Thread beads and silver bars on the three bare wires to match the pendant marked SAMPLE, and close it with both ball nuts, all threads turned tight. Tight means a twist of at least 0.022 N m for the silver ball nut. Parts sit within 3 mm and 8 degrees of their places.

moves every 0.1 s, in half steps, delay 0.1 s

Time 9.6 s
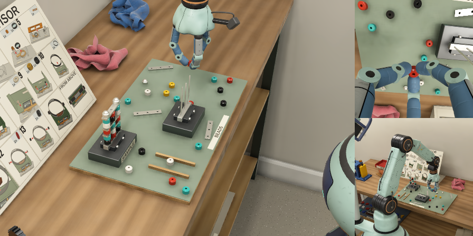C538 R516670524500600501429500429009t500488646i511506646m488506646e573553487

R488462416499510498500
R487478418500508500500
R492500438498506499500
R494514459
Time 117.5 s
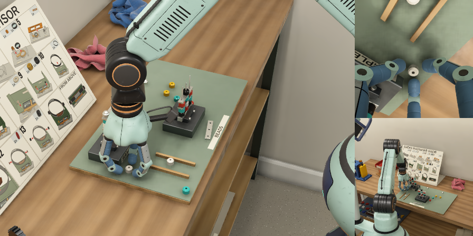C538 R483695458500600500478500402026t500479646i518511646m482511647e545572463

R502502501
Rm499499500
R500502500t500504500i497498500m504497500
Rm504497500
Rt500504500i497498500
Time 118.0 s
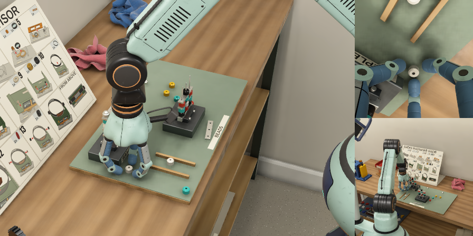C538 R483695458499600500478500402024t500481646i517510646m482511647e545572463

Rt500504500i496498500m505497499
Rt500504500i496498500m505497499
Rt500504500i496498500m504497500
Rt500504500i496497500m504497500
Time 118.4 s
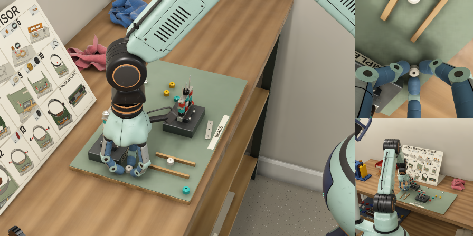C538 R483695458499600500478500402015t500485646i513508646m486509646e545572463

Rt500505500i496497500m504497500
Rt500501499i498498499m502498499
Rt500504497i494496496m506496496
Rt500507495i490494493m510494493
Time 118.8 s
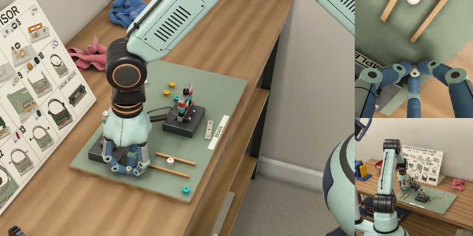C538 R483695458500600500478500402011t500487647i512507647m488508647e545572463

Rt500508496i489494494m511494494
R500496500i490495495
R500472500
R501444502
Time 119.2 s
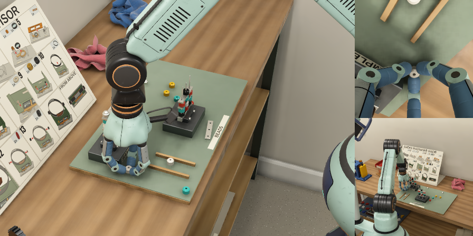C538 R483694458500600500478500402009t500488646i511506646m488507646e546571463

R512432516500508500500
R526432534501518498500
R536436551501538498500
R542444559500558500500
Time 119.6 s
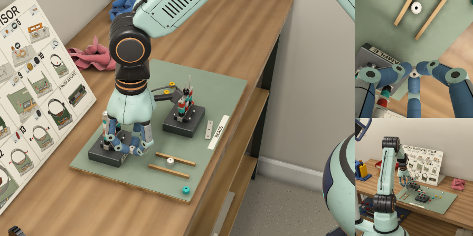C538 R486681462500600500472500404009t500488646i511506646m488507646e553564465

R547450563500568500500
R549454565500572500500
R550460567501572498500
R550464567501570498500
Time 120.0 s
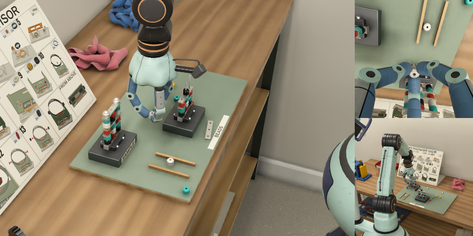C538 R497669478499600500425499434009t500488646i511506646m488507646e568553472

R549466565501566498500
R546472560502558499500
R537486547502538499500i490496495m510493495
R526496534501518498500
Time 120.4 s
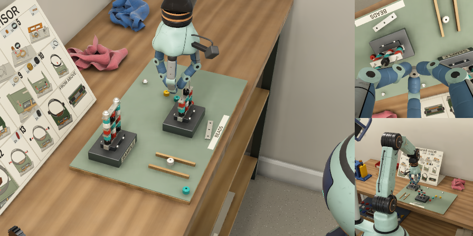C538 R507663490500600500404500471009t500488646i511506646m488507646e576549474

R512500518500506500500
R502502507
hold
hold
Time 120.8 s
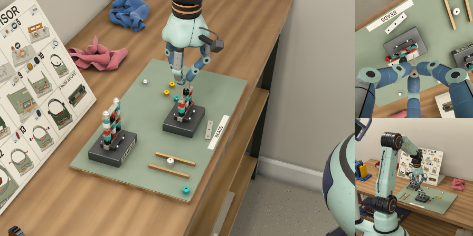C538 R510662495500600500402500479009t500488646i511507646m488507646e578549475

hold
R502510499
R503518497
R502514499
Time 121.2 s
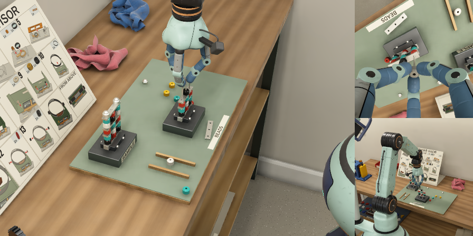C538 R511664495500600500402500479009t500488646i511507646m488507646e578549475

R502506501
R500502500i490496495m511494494
R500504500
R500506500
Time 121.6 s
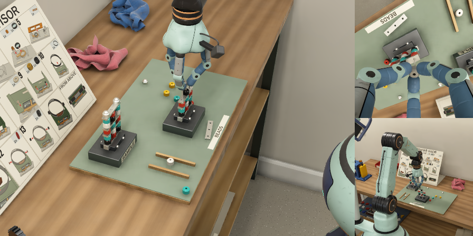C538 R511665495500600500402500479009t500488646i510507646m488507646e577549476

R500508500
hold
hold
R500490500
